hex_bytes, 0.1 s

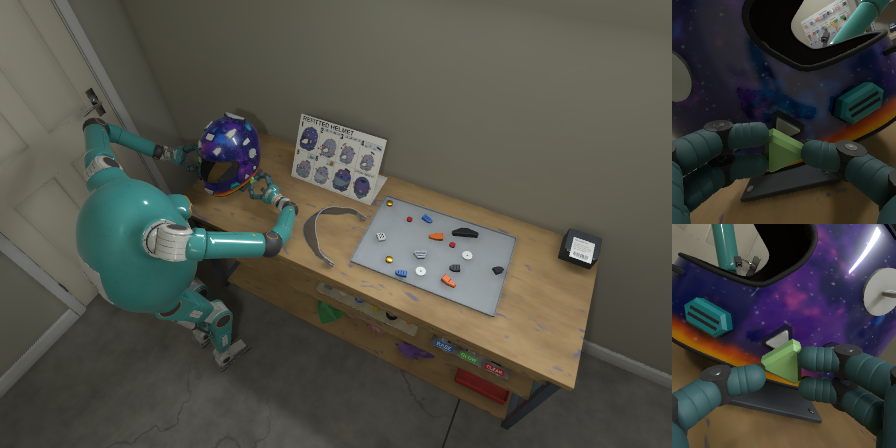R -430 1306 1281, -73 -10 67, 62 -51 59, 21, tips 0 -21 129, 12 17 131, -12 17 131. L -696 1298 1425, 96 -1 -28, -23 51 -83, 21, tips 0 20 130, 12 -18 131, -12 -18 130. Base. Camera 2211, -4 79 62, 100 5 0

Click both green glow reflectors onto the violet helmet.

7FC7F78498267F87F6F398008008008008008008008008008008108238017E0802F2F800800800800800800800800800800800800
